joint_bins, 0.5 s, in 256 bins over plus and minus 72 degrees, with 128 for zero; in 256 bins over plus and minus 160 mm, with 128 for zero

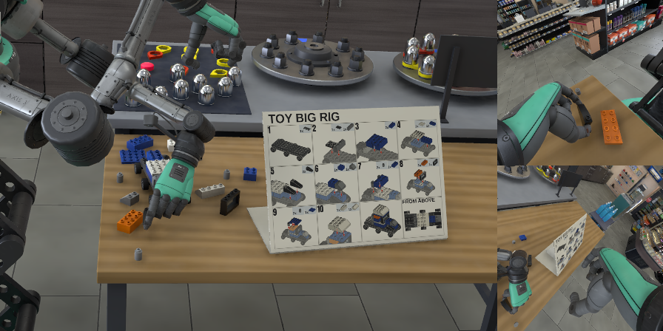R joints 79 39 -42 108 63 -101 35, 500 -131 416, 0 0 -100, 96 29 0, 36, tips 15 12 112, 15 82 114, 6 43 74, -10 40 66, -21 39 59. L joints 53 12 -66 66 93 -77 -53, 394 -67 45, -36 1 -93, 17 98 -5, 27, tips 15 -18 124, 16 -74 125, 6 -45 63, -10 -42 56, -22 -42 51. Torso joints 302. Base. Camera 344 -1588 969, 14 88 -46, 99 -12 8

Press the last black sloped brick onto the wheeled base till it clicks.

128 128 128 128 128 128 128 98 128 128 128 128 128 128 128 128 128 128 128 128 128 128 128 131 117 127 109 129 124 128 30 129 128 128 128 128 128 128 128 128 128 127 128 128 128 128 128 128 128 128
